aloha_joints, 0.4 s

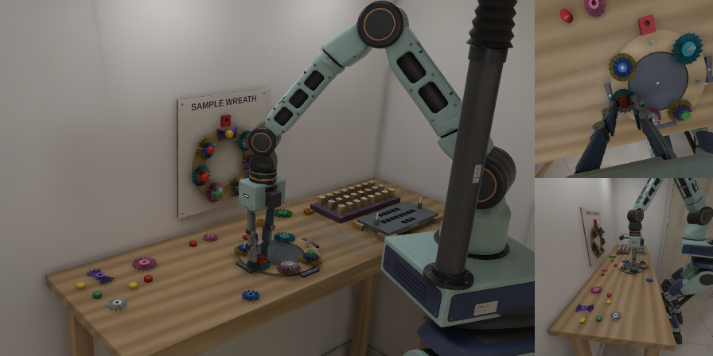R joints -39 36 12 109 -12 36 37, 337 352 829, -1 0 -100, 36 -93 0, 29. Torso joints 329. Base. Camera -856 788 1490, 88 -33 -35, -33 -94 5
[-0.677, 0.637, 0.214, 1.900, -0.203, 0.629, 0.646, 0.21, 0.329, 0.000, 0.000, 0.000]

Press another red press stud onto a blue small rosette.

[-0.720, 0.646, 0.223, 1.793, -0.190, 0.727, 0.674, 0.21, 0.329, 0.000, 0.000, 0.000]
